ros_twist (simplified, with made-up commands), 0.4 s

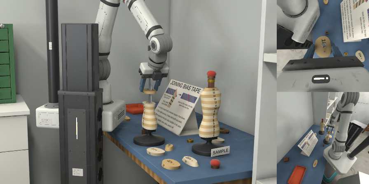R -86 -277 236, 45 28 -85, 54 -84 0, 55. Base. Camera -1707 -550 495, 97 19 -17, 19 -98 1

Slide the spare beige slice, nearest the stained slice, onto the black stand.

twist: {linear: {x: 0.000, y: 0.000, z: -0.092}, angular: {x: 0.00, y: 0.00, z: 0.00}}
gripper: {position: 0.045}
cmd_vel: {linear: {x: 0.000, y: 0.000}, angular: {z: 0.000}}
